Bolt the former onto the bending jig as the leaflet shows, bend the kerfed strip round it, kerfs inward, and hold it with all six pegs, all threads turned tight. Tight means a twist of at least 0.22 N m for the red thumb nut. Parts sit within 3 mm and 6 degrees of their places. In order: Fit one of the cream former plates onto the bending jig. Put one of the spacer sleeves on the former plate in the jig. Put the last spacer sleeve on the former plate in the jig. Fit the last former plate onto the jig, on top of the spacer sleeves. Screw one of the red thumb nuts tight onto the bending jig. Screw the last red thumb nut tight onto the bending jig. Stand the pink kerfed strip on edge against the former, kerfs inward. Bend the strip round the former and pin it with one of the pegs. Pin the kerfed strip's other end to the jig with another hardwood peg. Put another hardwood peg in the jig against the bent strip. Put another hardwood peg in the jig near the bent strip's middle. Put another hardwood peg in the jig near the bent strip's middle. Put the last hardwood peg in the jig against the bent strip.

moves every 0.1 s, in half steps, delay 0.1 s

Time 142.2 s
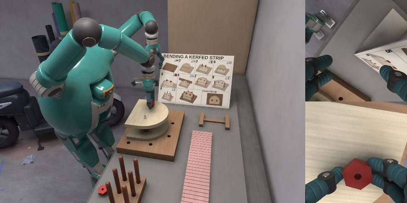C533 R487650475499600498512502599029t500477644i512522646m488524646e443548434 L494631545500600501593500537062t500540646i512461647m488461647e478574618

R505496506501554499500
R505496506501550499500
R504496504501550499500i500488496
R504496504501552499500
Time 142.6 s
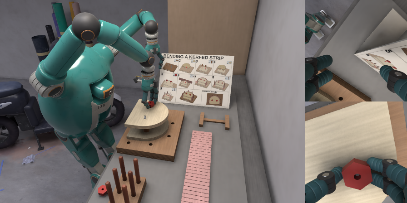C533 R487650476499600498551502586029t500477644i512522646m488524646e441545439 L494631545500600501593500537062t500540646i512461647m488461647e478574618

R504496504501552499500e486482543
R505496506501552499500e481476570
R505494506501552499500e478476584
R505494506501550499500e476482586
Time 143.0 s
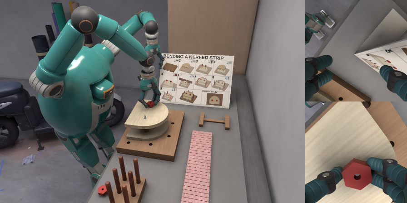C533 R487650476498600499580502560029t500477644i512522646m488524646e439541449 L494631545500600501593500537062t500540646i512461647m488461647e478575618

R507496504501550499500e479492583
R507498504504546499500e487498562
R510498505504528499500e493500531
R508498503
